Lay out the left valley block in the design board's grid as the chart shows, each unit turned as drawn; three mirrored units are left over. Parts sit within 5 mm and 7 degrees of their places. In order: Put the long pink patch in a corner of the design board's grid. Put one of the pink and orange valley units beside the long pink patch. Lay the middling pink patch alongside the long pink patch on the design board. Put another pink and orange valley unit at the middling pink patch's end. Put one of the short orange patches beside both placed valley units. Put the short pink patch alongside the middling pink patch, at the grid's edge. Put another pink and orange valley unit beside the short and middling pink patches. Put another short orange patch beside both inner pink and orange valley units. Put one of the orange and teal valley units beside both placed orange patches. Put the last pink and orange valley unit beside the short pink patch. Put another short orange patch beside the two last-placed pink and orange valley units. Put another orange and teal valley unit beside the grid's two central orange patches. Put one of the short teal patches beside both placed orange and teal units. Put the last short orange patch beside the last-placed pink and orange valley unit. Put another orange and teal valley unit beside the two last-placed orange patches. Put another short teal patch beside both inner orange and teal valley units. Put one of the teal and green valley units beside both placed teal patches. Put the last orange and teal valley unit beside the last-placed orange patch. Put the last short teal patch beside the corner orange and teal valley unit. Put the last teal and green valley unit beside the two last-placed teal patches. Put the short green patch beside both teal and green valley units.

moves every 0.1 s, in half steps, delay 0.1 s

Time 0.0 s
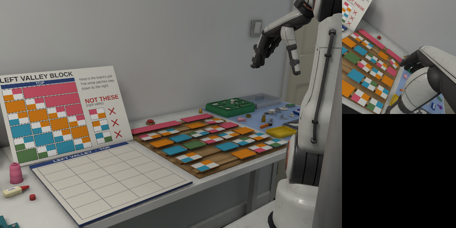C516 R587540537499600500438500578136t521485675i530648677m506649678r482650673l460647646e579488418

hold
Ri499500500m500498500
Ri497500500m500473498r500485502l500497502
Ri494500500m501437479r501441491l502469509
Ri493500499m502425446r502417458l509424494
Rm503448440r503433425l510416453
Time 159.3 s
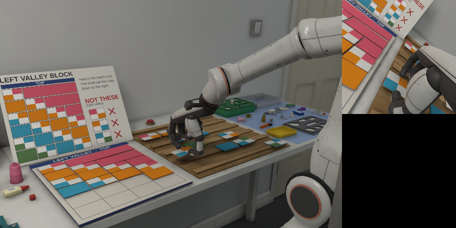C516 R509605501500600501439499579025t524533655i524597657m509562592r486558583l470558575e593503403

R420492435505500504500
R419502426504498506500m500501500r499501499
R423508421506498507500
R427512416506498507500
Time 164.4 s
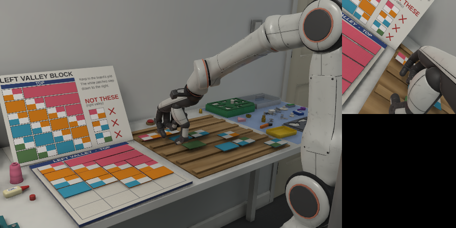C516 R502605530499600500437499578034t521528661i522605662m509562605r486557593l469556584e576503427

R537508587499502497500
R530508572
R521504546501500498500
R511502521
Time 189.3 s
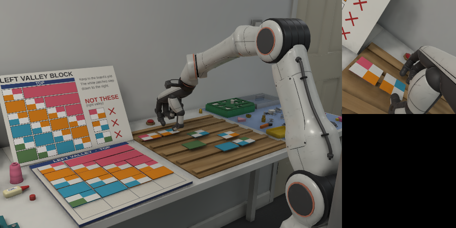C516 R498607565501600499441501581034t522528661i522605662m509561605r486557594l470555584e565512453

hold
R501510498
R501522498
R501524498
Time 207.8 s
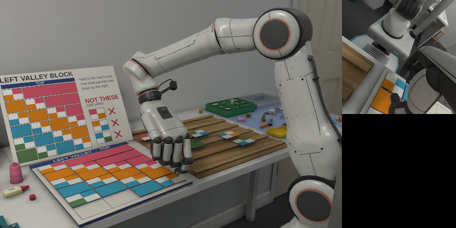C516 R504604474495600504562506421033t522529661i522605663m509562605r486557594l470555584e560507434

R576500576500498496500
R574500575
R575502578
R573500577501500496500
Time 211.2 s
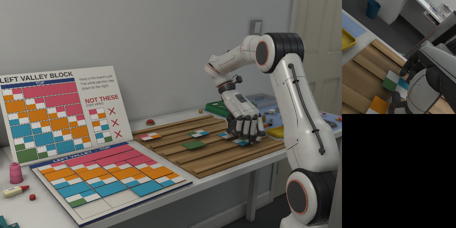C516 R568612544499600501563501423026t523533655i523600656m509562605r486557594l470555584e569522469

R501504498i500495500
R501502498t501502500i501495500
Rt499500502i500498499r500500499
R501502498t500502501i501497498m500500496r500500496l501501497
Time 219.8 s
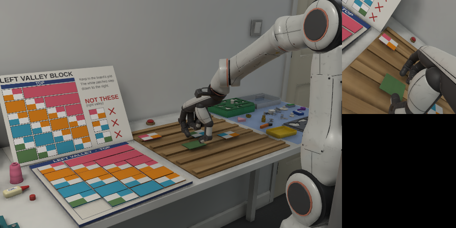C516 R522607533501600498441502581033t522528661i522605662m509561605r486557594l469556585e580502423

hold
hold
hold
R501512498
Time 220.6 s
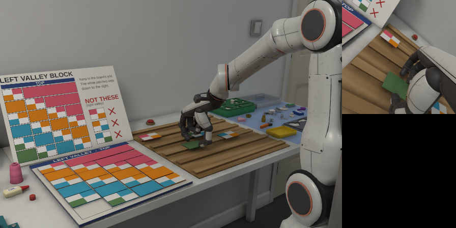C516 R522611533501600498442502581032t522529659i522604661m509561605r486557594l469556585e579502425

R501508498i501495496
R500506500t501503498i501496499
R500506500i500495500
Rt499497503i500499500
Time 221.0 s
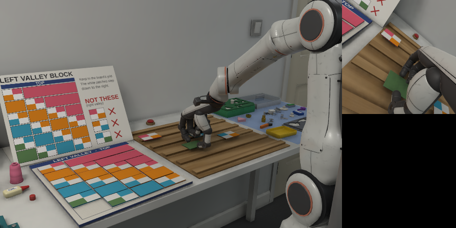C516 R521613534501600499442502581026t524533655i524598656m509561605r486557594l469556585e579502425

Rt499501502i500498499m500500499r500500498l501500498
Rt500503501i501497499m500500495r500500496l501500496
Rr500500496
Rt500504498m500500495r500500496l501501496
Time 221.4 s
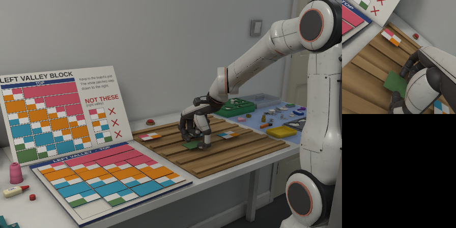C516 R521613534501600499442502581026t523532657i524598656m509561601r486557590l470556582e579502425

R503496499i500497499m500500495r500500496l501501496
R501488496r500500496
R497474492m500500496r500501496l500501497
R490466486t501503499m500501496r500501496l500501497
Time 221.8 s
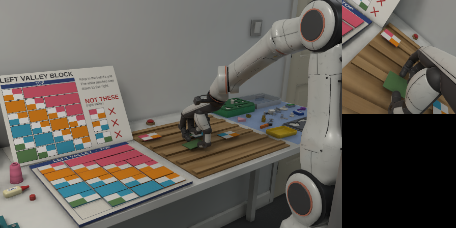C516 R521611533501600498442502581025t523533656i524598656m509562595r486557585l470557577e580502424

R477464465502498501500
R464470443m500501498r499502498l500501498
R451478426502500501500
R446488417501500503500
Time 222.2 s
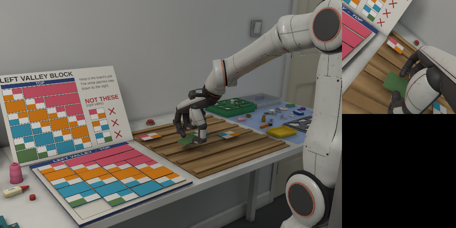C516 R514604522501600500442500581026t524533656i524598656m509563592r486559582l469559574e583502415

R442496411501498503500t500503499r500502499
R442498411501498503500
R440500411501498503500
R442500411501498503500
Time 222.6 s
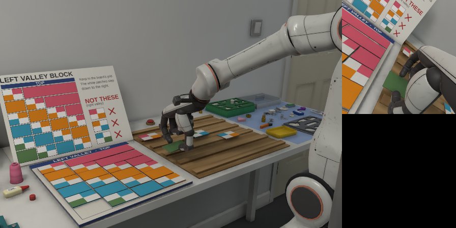C516 R502604503499600503441497581026t524533656i524598656m509563592r486560581l469559574e590502407

R442500411500498504500
R442500410500498504500
R441500409500498504500
R441500409501498503500
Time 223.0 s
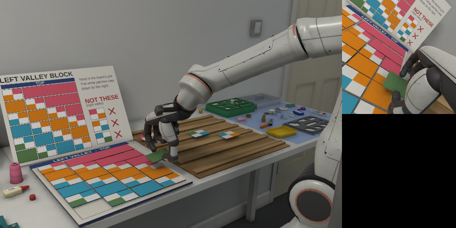C516 R489604484497600506441494580026t524533656i524598656m509563592r486560581l469559574e596503407

R442500411501498503500
R442502411
R442502411499498504500
R442504411500498504500
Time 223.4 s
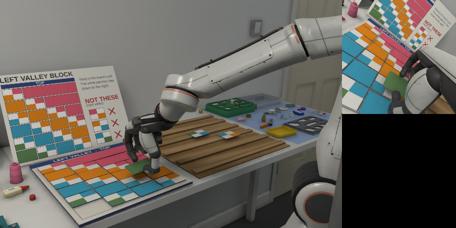C516 R477604465495600508440491580026t524533656i524598656m509563592r486560581l469559574e595503411

R442506411
R442510411499498502500
R442514411
R443516414499498502500
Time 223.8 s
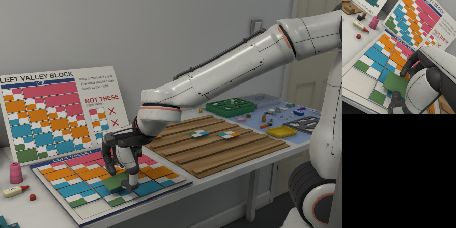C516 R464606446493599510440488579026t524533656i524598656m509563592r486560581l469559574e585502415

R450516423499498502500
R458514435
R473510460
R486508480497498501500
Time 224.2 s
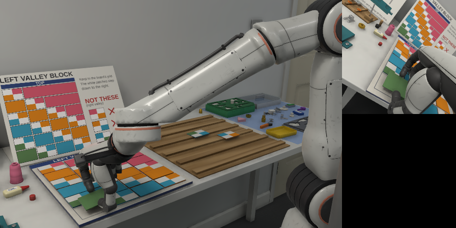C516 R455609432493599511440487579026t524533656i524598656m509563592r486560581l469559574e575502414

hold
R501500498
hold
R502498501
hold
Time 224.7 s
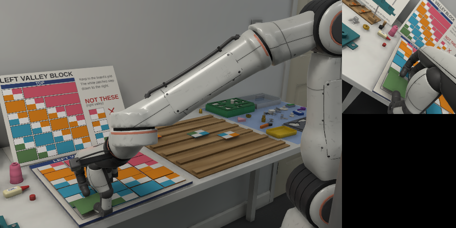C516 R454609431492599510439487578026t524533656i524598656m509563592r486560581l469559574e574502414

hold
R503500503
hold
R503498503
hold
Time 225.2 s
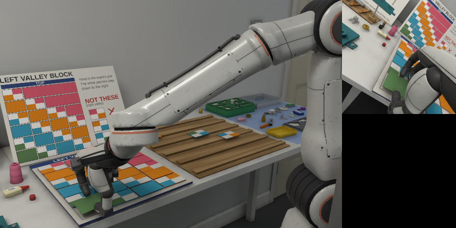C516 R454609431492599510439488578026t524533656i524598656m509563592r486560581l469559574e574502414

hold
hold
R500502500500498500500
R501504498
R500508500500498500500
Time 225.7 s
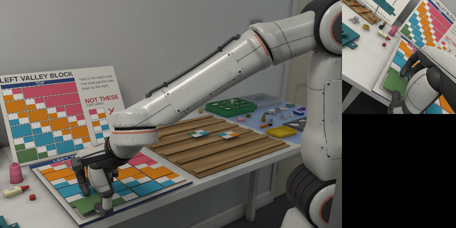C516 R454610431492599510438488578026t524533656i524598656m509563592r486560581l469559574e574502414

R500508500
R502508501
R502508501
R502508501
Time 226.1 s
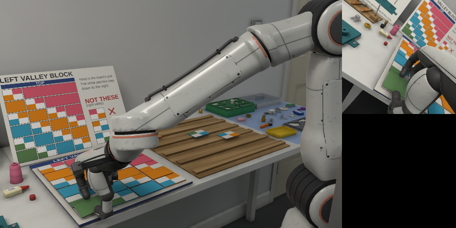C516 R454612431492599510438488577026t524533656i524598656m509563592r486560581l469559574e573502414

R502506501i500498500
Rt500501500i500499500
Rt500499501i500501500
Rt500498500
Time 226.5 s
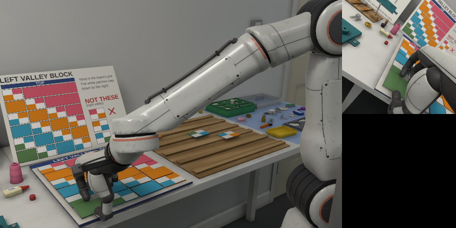C516 R454612431492599509438488577026t524533655i524598657m509563592r486560581l469559574e573502414

Rt500497500i500502499
Rt500496501i500503500
hold
Rt500496502
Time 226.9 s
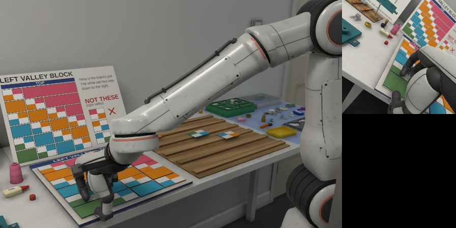C516 R454612431492599509438488577028t524532655i524601656m509563592r486560581l469559574e573502414

Rt500495502
Rt499495502
Rt499495502
Rt500495502
Rt500495501
Rt500494501
R504488500
R504470500t499492506i499503505m500500501r500500501l500500501
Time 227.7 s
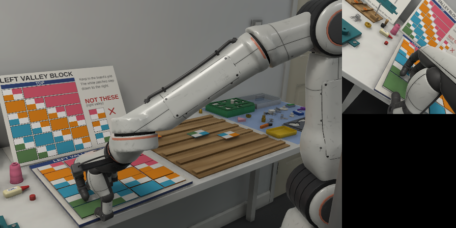C516 R454612431492599509438488577032t523529656i524601656m509563592r486560581l469559574e573502414

R504444501t497498506i498503506m500499506r500498506l500500503
R505424504t499503503i499502504m500500508r500499505l499500505
R520414510497500497500t497501508i499506511m500500509r499500505l501497506
R539418517494500493500t500495513i499510516m500500507r499501504l501499504
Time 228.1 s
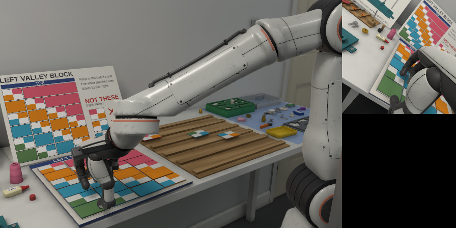C516 R455600431492599509438488577036t521526662i522605663m509562599r486559587l468558578e582502415

R555426523492500493500t502492512i500509512r500500503
R563444526490500492500t501495506i500505505m500500502r500500503l500500502
R548468520492500493500t503498502r500499502
R527488513494500493500t502498501r500499502
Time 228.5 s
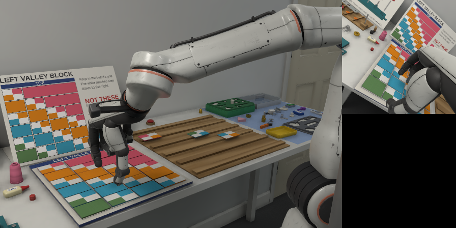C516 R467586436496600503437495578050t522518676i521617678m509562605r486559591l469557582e595502415

R513500505m500500501l501499501
Rt498499500r500499502l501499501
Rl501499501
Rr500499501
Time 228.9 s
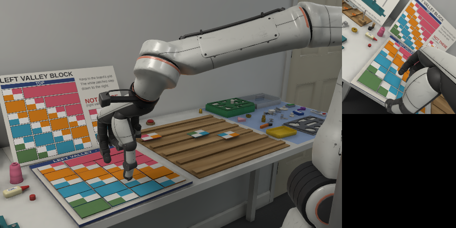C516 R469585436499600501437498578052t523517677i521617678m509562606r486558593l470556584e596503415

hold
hold
hold
hold
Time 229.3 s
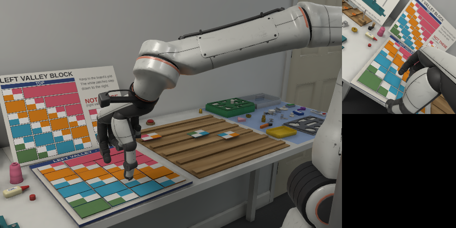C516 R469585436499600501437498578052t522517677i521617678m509562606r486557594l470555584e596503415

hold
hold
hold
hold
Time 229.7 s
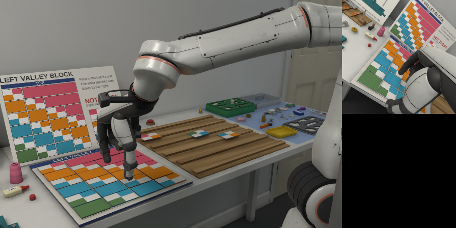C516 R469585436499600501437498578052t522517677i521617678m509562606r486557594l470555584e596503415

done
